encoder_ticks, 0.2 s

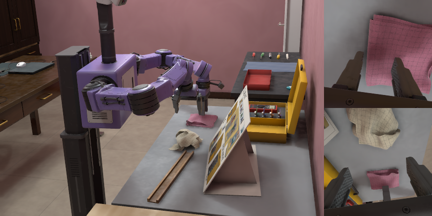R joints 102 43 90 123 -52 -84 19, 390 -22 150, 4 37 -93, -100 10 0, 90. L joints 78 71 98 122 -59 -109 -103, 425 273 42, 0 0 -100, -15 -99 0, 48. Torso joints 640. Base. Camera 622 -1750 756, -19 93 -32, 98 18 -4
3207,2540,3077,3449,1451,1097,2269,90,2938,2858,3167,3434,1373,805,875,48,640,0,0,2048

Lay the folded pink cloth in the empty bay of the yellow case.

3206,2541,3077,3449,1451,1097,2269,90,2910,2856,3150,3429,1316,854,849,48,640,0,0,2048
